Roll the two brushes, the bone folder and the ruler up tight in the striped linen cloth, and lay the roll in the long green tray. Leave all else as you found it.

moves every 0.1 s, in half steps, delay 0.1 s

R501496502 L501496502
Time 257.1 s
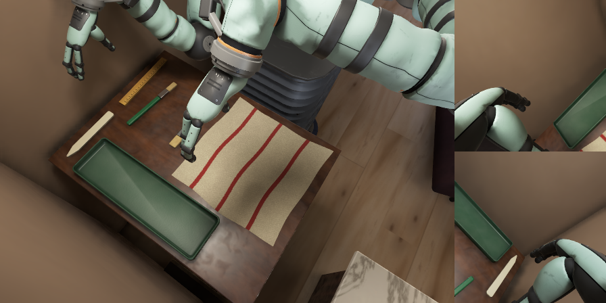C564 R430624363500600500444500417080t513490603i518589604m503590605e486636393 L495597304500600500556500583080t513510603i518411604m503410605e580565304

B500503500
B498513500
B497525499
B495536499
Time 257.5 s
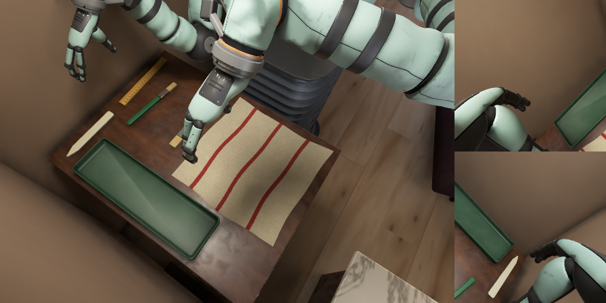C564 R434625361501600500444500417080t513490603i518589604m503590605e491636390 L498597303501600500556500583080t513510603i518411604m503410605e585565301

B494546499
R509494499 L511498498 B493554499
B493559499
B492561498
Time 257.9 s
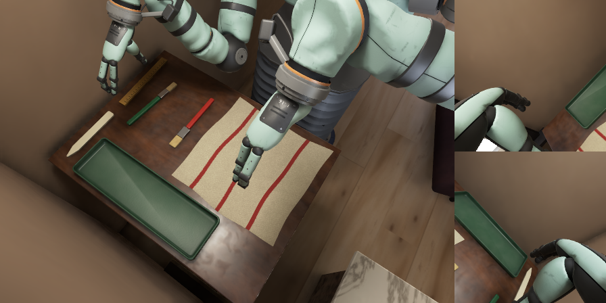C564 R459624349500600500443500418080t513490603i518589604m503590605e511636380 L524597290500600500557500582080t513510603i518411604m503410605e606565290

B492561498
B493559499
B494553499
B494546499
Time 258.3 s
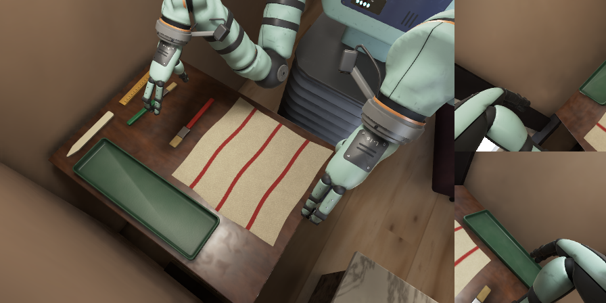C564 R479624338500600500443500418080t513490603i518589604m503590605e534636368 L544597279500600500557500582080t513510603i518411604m503410605e628565278

B495536499
B497525499
B499512500
hold
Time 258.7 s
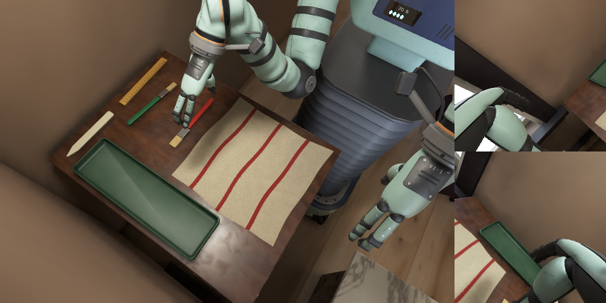C564 R490624333500600500443500418080t513490603i518589604m503590605e544636363 L554597274499600500557500582080t513510603i518411604m503410605e637565273

hold
hold
hold
hold
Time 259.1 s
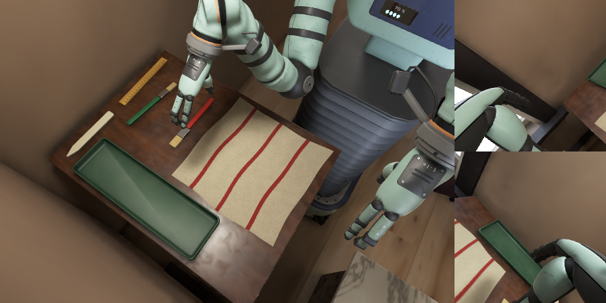C564 R488624334500600500443500418080t513490603i518589604m503590605e544636363 L553597275500600500557500582080t513510603i518411604m503410605e638565273

hold
hold
hold
E497499
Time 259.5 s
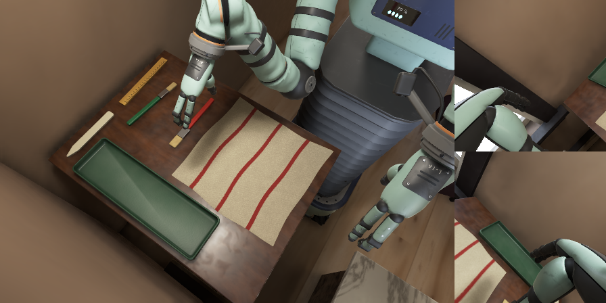C564 R489624333500600500443500418080t513490603i518589604m503590605e544636363 L553597274500600500557500582080t513510603i518411604m503410605e638565273

E478493
E449482
E419472
E403466
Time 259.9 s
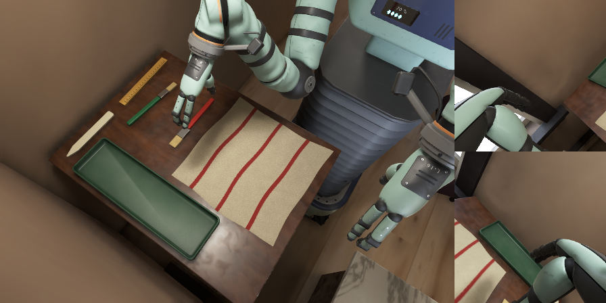C564 R489624333500600500443500418080t513490603i518589604m503590605e544636363 L553597274500600500557500582080t513510603i518411604m503410605e638565273

E407468
E432477
hold
hold
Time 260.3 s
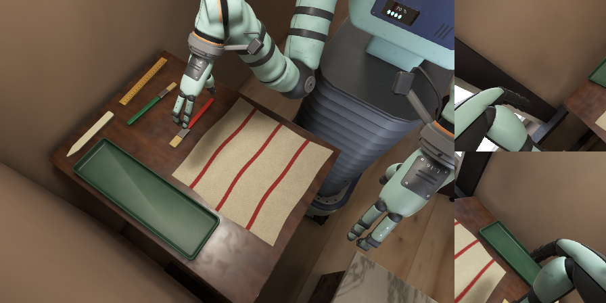C564 R489624334500600500443500418080t513490603i518589604m503590605e544636363 L553597274500600500557500582080t513510603i518411604m503410605e638565273

hold
hold
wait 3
L503500504
L510516507501502498500e502520496
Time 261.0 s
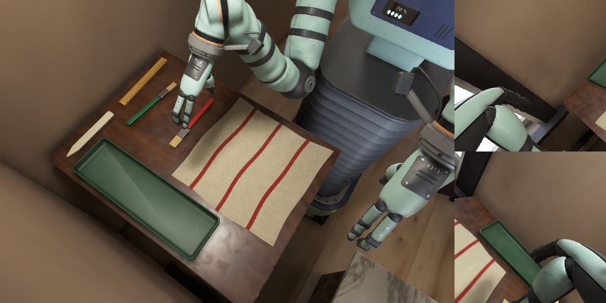C564 R489624334500600500443500418080t513490603i518589604m503590605e544636363 L553597274500600500557500582080t513510603i518411604m503410605e638565273

L521540512502504496500e509550491
L534562516503504495500e516576490
L547576522501504494500e524596491
L558582527502504496500e537610497
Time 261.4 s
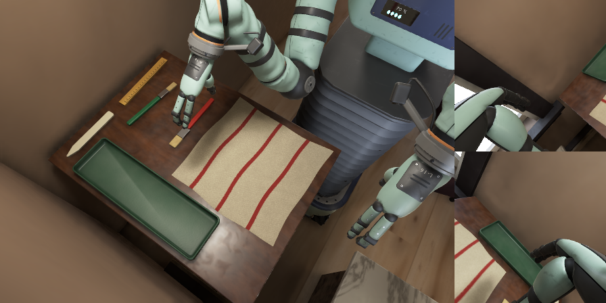C564 R489624333500600500443500418080t513490603i518589604m503590605e544636363 L559608277503600501559497580080t513510603i518411604m503410605e642580271

L566580529e548618507
L571570527499500502500e554614516
L572558525498498504500e559606525
L566544520498494504500e553590529
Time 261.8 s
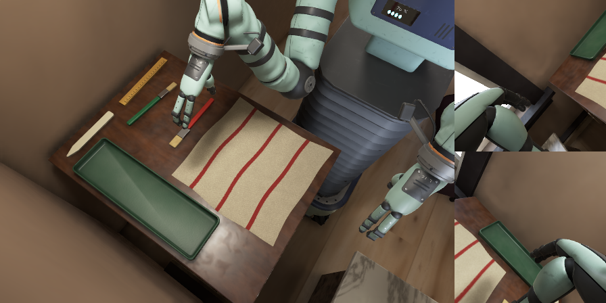C564 R489624334500600500443500418080t513490603i518589604m503590605e544636362 L574625283502600501560498580080t513510603i518411604m503410605e655605274

L555530515497492501500e544568529
L539518511497494501500e531544523
L519506507e516522512
L505500503
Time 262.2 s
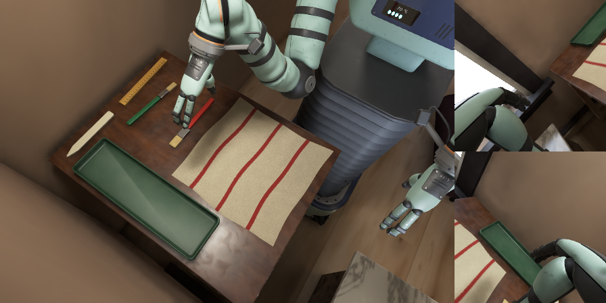C564 R489624334500600500443500418080t513490603i518589604m503590605e544636363 L584631285500600500557500582080t513510603i518411604m503410605e662615279

L501498503
hold
hold
hold
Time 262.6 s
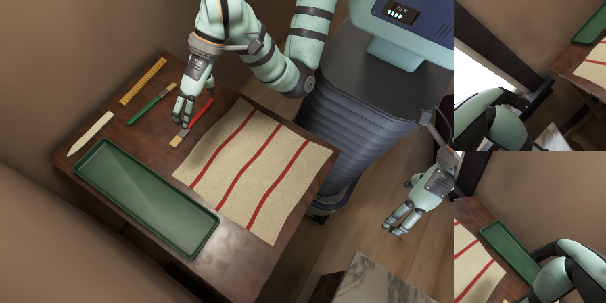C564 R489624333500600500443500418080t513490603i518589604m503590605e544636363 L585632285500600500557500582080t513510603i518411604m503410605e662615278

hold
L500496504
L500494504
hold
hold
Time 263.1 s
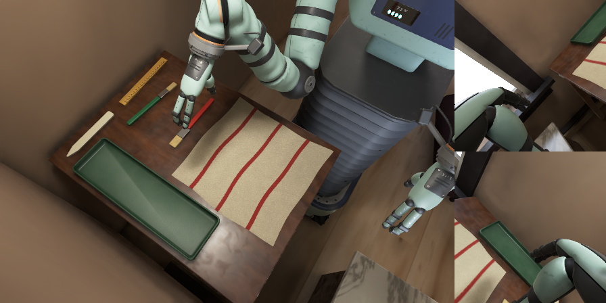C564 R489624333500600500443500418080t513490603i518589604m503590605e544636363 L585631285500600500557500582080t513510603i518411604m503410605e662614278

hold
Rm500498500
Ri498500500m500483498
Ri496500500m500460486
Ri496500500m501453466
Ri497500500m502466461
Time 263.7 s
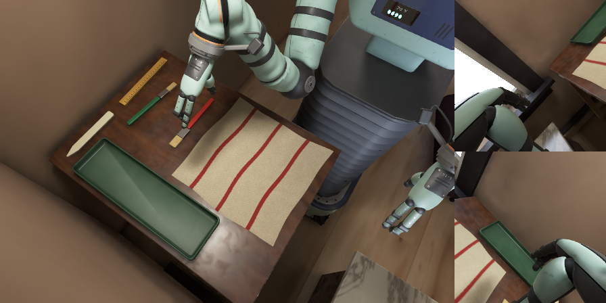C564 R489624333500600500443500418067t513490603i514589604m504551591e544636363 L585631285500600500557500582080t513510603i518411604m503410605e662614278

Rm502486472
hold
Rm500499496
Rt500501500i500499500 Lt500499500i500501500m500501500
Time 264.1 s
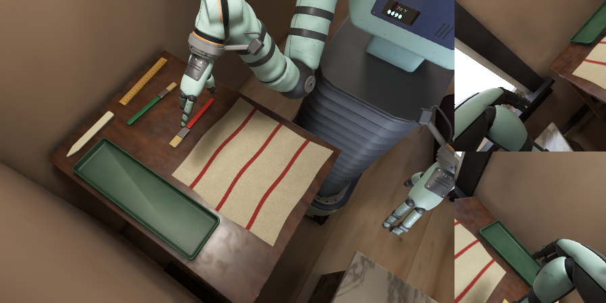C564 R489624333500600500443500418060t513490603i513589604m505537563e544636363 L585631285500600500557500582080t513510603i518411604m503410605e662614278

R490508513500514500500t500506501i500494501m500500499e479522530 L499512502t500494501i500506501m500507500
R474524528500534500500t500509499i500489497e457546568 L495532502t500489501i500511501m500512500
R462538540500546500500t500512494i500485489e447552590 L492540503500498500500t500485501i500514501m500512500
R457544544498552499500t500513488i500487487e459544587 L492540503t500487500i500512500m500512500
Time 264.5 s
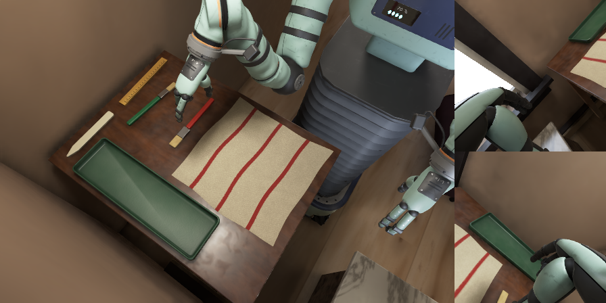C564 R483631340500600501423501436040t513502601i513573598m505537562e537644375 L583639285500600500556500583061t513498605i518424606m503423605e662620281

R456544543497556501500t500511488i500490490 L496526505t500489500i500511500m500512500
R456542543499556502500t500511492i500492496 L501508503t500494500i500503500m500503500
R457544544500556500500t500507496i500497499 L502500501499500502500t500499500m500501500
R457544544500556500500t500503499i500497500 Lt500499500i500501500m500501500
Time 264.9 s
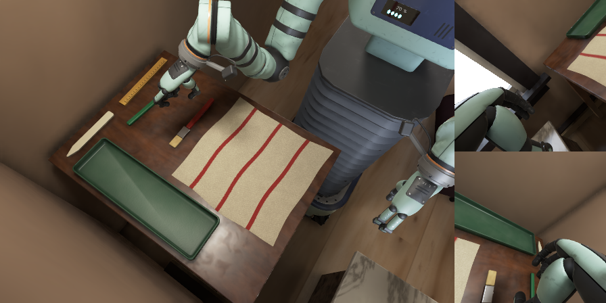C564 R474640348500600500405500470025t513513591i513564592m505537562e534649388 L583641285500600500556500583048t513490605i518430606m504429605e663623283

R457544544500554500500t500502500i500499500e491510533 Lt501485498i500511499m500507499
R456544541499554502500t500505499i501494498m500500499 Lt500497500i500503500m500503500
R456544543501556503500t500502500i500499500m499500500 Lt500501500m500502500
R457544544502556501500t501504499i501495499m500500499 Li500497500
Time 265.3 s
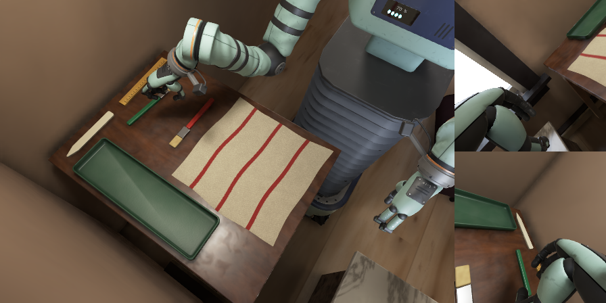C564 R464651357500600500401500512019t513517590i514561591m505537562e533651393 L583641286500600500556500583038t513485604i518435606m504433605e663623283

R458544542500556500500t501499500i500502501m500500501
R458542542500556500500t500499500e484494497
R459540540499552502500
R463536536501546503500
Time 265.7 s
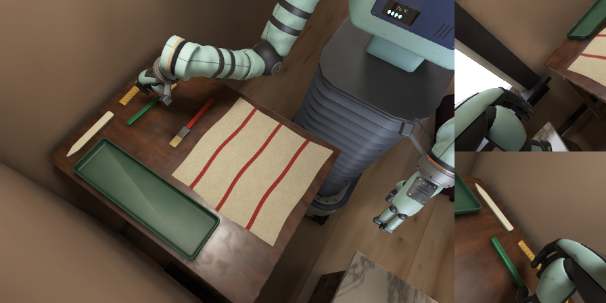C564 R454661366500600500415500552020t514516590i514562591m505537563e530650392 L583641285500600500556500583042t513488604i518434605m504433605e663623283

R478522523502530501500
hold
hold
hold
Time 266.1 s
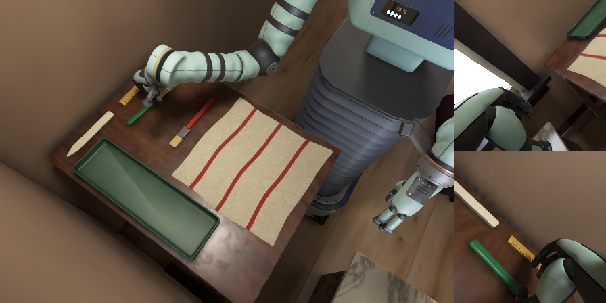C564 R451664369500600501422499563021t513516590i514563592m505537563e528649391 L583641285500600500556500583042t513488604i518434605m504433605e663623283

hold
hold
R502494501
hold
hold
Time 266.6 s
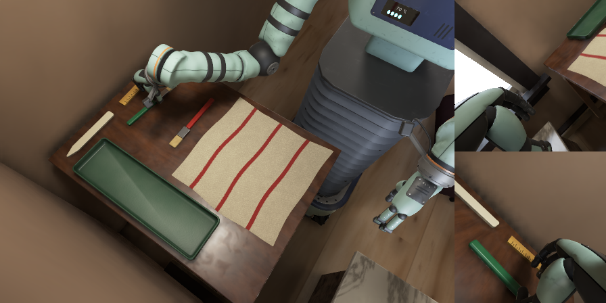C564 R451664369500600501422499563021t513516590i514563592m505537563e528649391 L583641285500600500556500583042t513488604i518434605m504433605e663623283

R505512504
R506528507498502499500
R505530504
R503526504
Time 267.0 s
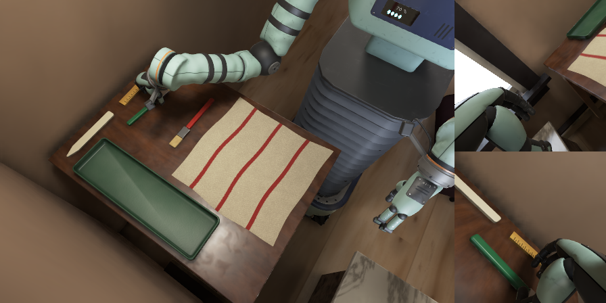C564 R452669370500600500423500564021t513516590i514563592m505537563e530650393 L583641286500600500556500583042t513488604i518434605m504433605e663623283

R501514503
hold
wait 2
R502498501
R502502501
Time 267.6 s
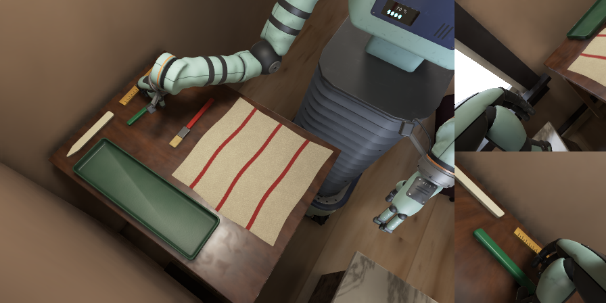C564 R452671370500600500423500564021t513516590i514563592m505537563e530650393 L583641285500600500556500583042t513488604i518434605m504433605e663623283

R502504501
R502504501
R502504501
R502504501
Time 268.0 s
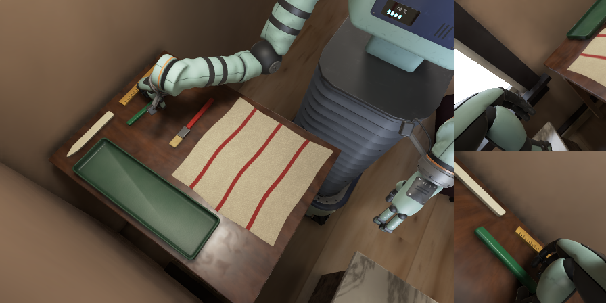C564 R452673370500600500423500564021t513516590i514563592m505537563e530651394 L583641285500600500556500583042t513488604i518434605m504433605e663623283

R501502503
R501502503
R501504503
R502504501
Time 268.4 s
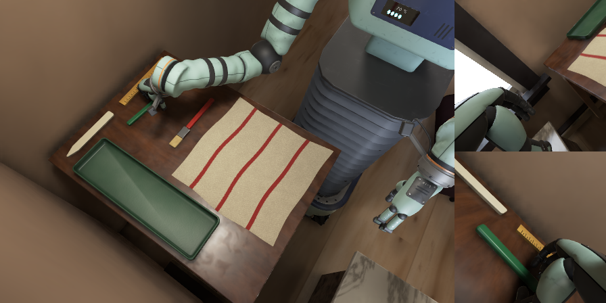C564 R452674370500600500423500564021t513516590i514563592m505537563e530651395 L583641286500600500556500583042t513488604i518434605m504433605e663623283

R502504501
R502504501
R502504501
R501508503500500500500
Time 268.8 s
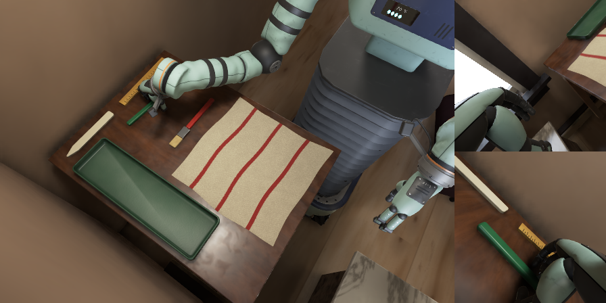C564 R452675370500600500423500564021t513516590i514563591m505537563e531651395 L583641286500600500556500583042t513488604i518434605m504433605e663623283

R500498500i499500501
hold
R501498503
hold
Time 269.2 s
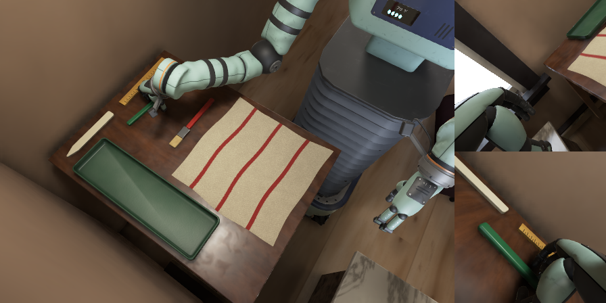C564 R452675370500600500423500564021t513516590i514562591m505537563e531651395 L583641285500600500556500583042t513488604i518434605m504433605e663623283

hold
hold
Rt501505500i501495500
hold
hold
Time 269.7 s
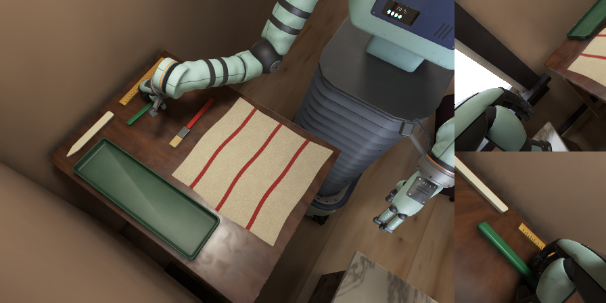C564 R452675370500600500423500564016t514519590i514559591m505537563e531651395 L583641286500600500556500583042t513488604i518434605m504433605e663623283

Ri500495500
Rt500502500
Rt500502500i500496500
Rt500503500i500496501
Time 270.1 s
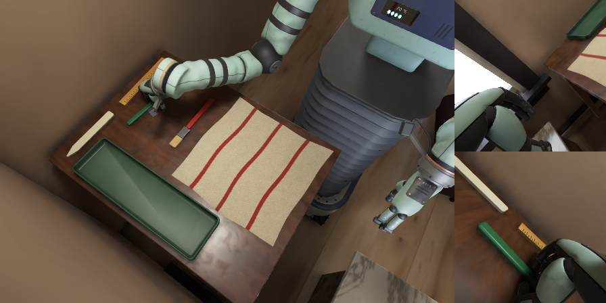C564 R452675370500600500423500564011t514522591i515555591m505537563e531651395 L583641285500600500556500583042t513488604i518434605m504433605e663623283

R500498500t500503500i500496501
Rt500503500i500495500
R502500501t500503500i500495500
Rt500503500i500495500
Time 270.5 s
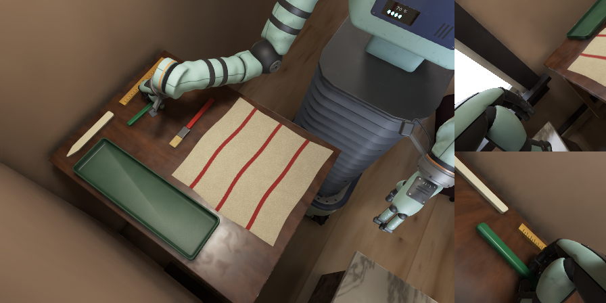C564 R452675370500600500423500564005t514525591i515550591m505537563e531651395 L583641286500600500556500583042t513488604i518434605m504433605e663623283

Rt500499500i500499500
Rt500502499i500498499m500500499
Rt501504497i501496497m500500497
R502498501t501506497i501495497
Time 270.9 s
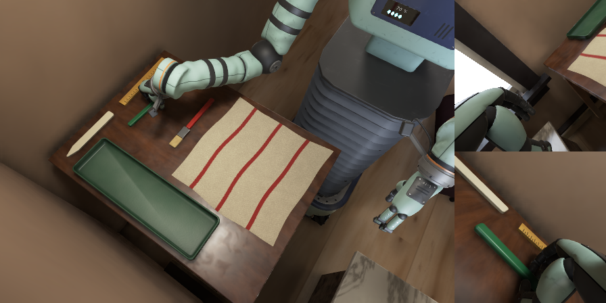C564 R452675370500600500423500564004t515526590i515549591m505537561e531651395 L583641285500600500556500583042t513488604i518434605m504433605e663623283

Rt501506498i501494498m500500497
Rm500500497
hold
Rm500500497
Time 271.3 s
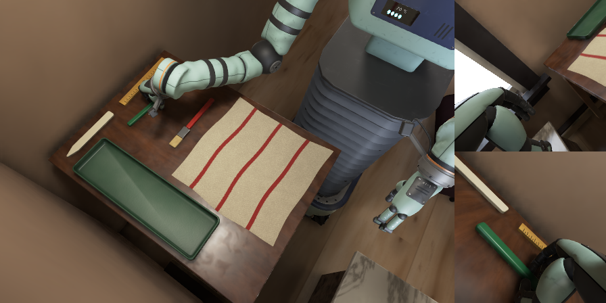C564 R452675370500600500423500564004t515526590i515548591m505537558e531651395 L583641286500600500556500583042t513488604i518434605m504433605e663623283

R502486501
R501464503
R508448497500494500500m500500498
R521444483500486500500
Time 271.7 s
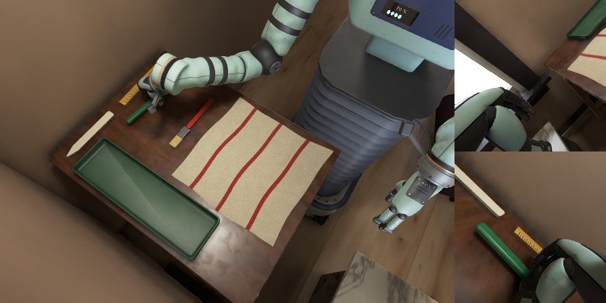C564 R452669369500600500422500562004t515526590i515548592m505537556e531650392 L583641285500600500556500583042t513488604i518434605m504433605e663623283

R539454469500474500500
R558476456500460500500m500501498e530514512
R568492450502452501500
R569498446500448500500
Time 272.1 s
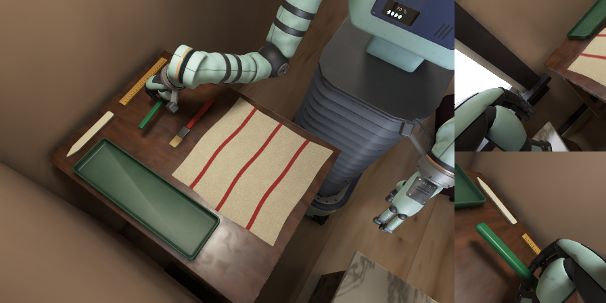C564 R464663360499600500408499538004t515526590i515548592m505538553e537653394 L583641285500600500556500583042t513488604i518434605m504433605e663623283

R570498444498448499500e521514530
R570498444501448498500e498512543
R571498447501448498500e479506550
R572500445499448497500e466500550
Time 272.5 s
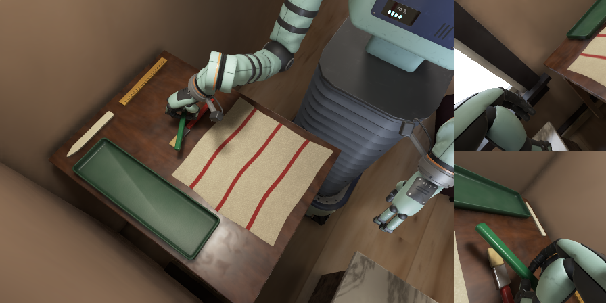C564 R479662348499600501400499499004t515526590i515548592m505538553e538656402 L583641285500600500556500583042t513488604i518434605m504433605e663623283

R572500445499448497500e464494539
R572500445499448497500e477496520
R572498445499448497500e494498504
R572498445499450497500
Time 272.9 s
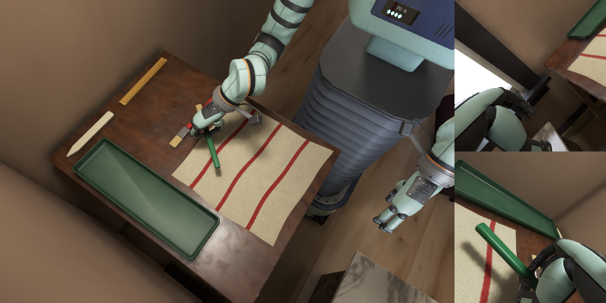C564 R495663335499600501408500461004t515526590i515548592m505538553e534655407 L583641286500600500556500583042t513488604i518434605m504433605e663623283

R570498444499448497500
R570498444498448499500
R567502447498450499500
R562510452499452497500
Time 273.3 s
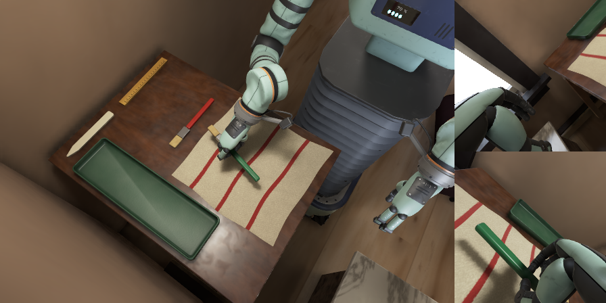C564 R512663322499600500433500426004t515526590i515548592m505538553e532654405 L583641285500600500556500583042t513488604i518434605m504433605e663623283

R547524465499464497500
R524542482499482497500e482496511
R507544494e486498516
R502534501e492500512
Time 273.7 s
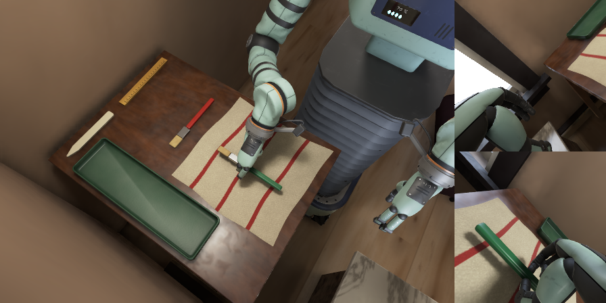C564 R517671318500600500443500418004t515526590i515548592m505538553e529653407 L583641285500600500556500583042t513488604i518434605m504433605e663623283

R501520503
hold
hold
hold
Rt500503499i501497498
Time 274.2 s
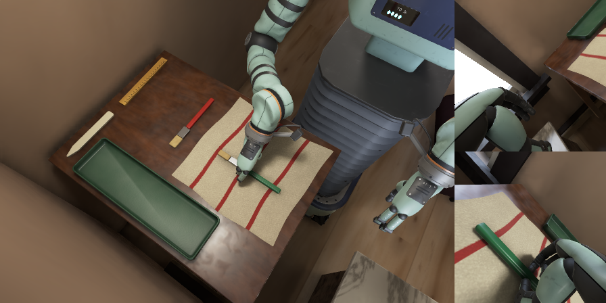C564 R517674318500600500443500418004t515526590i515548592m505538553e528653408 L583641285500600500556500583042t513488604i518434605m504433605e663623283

Rt500501500i500499500
Rt500499500i500501500
Rt500498500i500502500
Rt500497500i500502500
